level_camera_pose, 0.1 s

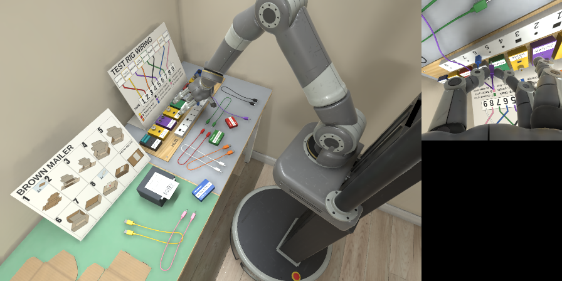R -78 871 864, -33 88 34, -81 -8 -58, 5, tips 0 -15 175, 30 94 177, 0 13 177, -30 95 176. Base. Camera 1777, 0 82 58, 100 0 0
R481718466467588534419492442005t500500500i500500500m500500500r500500500 B500500500

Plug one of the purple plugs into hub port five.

R481718467462588527429491430000t500521490m500466481r500501500
